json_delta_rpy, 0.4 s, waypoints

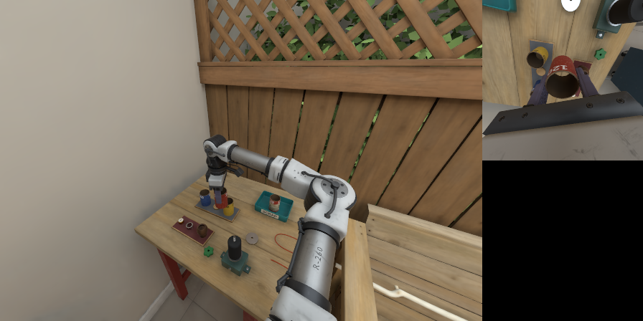R 751 127 193, 1 0 -100, -100 1 -1, 51. Base. Camera 260 6 650, 86 6 -50, 7 -100 0

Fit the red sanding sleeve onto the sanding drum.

{"arm": {"position": {"x": -137.3, "y": -65.0, "z": 39.8}, "rotation": {"roll": 0.4, "pitch": 0.6, "yaw": 0.0}, "grip": 0.43}, "base": {"forward": 0.1, "left": 0.0, "turn_left": 0.0}}
